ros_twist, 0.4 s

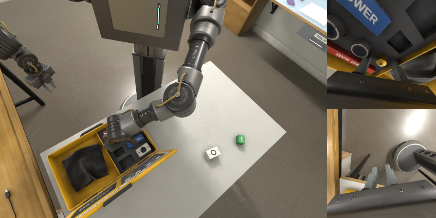R 319 -421 149, 0 0 -100, -97 25 0, 24. L 507 -67 53, -8 -29 -95, 96 -26 0, 57. Camera 720 153 875, -48 0 -88, -15 98 9

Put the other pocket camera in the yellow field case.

right_twist: {linear: {x: 0.000, y: 0.000, z: 0.000}, angular: {x: 0.00, y: 0.00, z: 0.00}}
right_gripper: {position: 0.024}
left_twist: {linear: {x: -0.017, y: 0.093, z: 0.122}, angular: {x: 0.04, y: -0.05, z: -0.05}}
left_gripper: {position: 0.057}
